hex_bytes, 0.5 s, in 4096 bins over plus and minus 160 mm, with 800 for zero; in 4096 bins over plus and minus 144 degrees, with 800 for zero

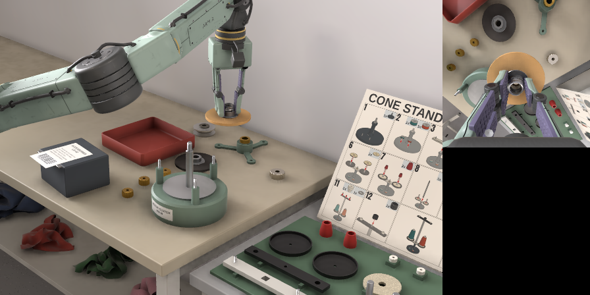R 29 582 1493, 0 100 0, 98 0 21, 25. Base. Camera 1571, 1 42 91, 100 -2 0

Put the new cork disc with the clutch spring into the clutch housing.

3F23FD7497FD8017F9DBF800800800
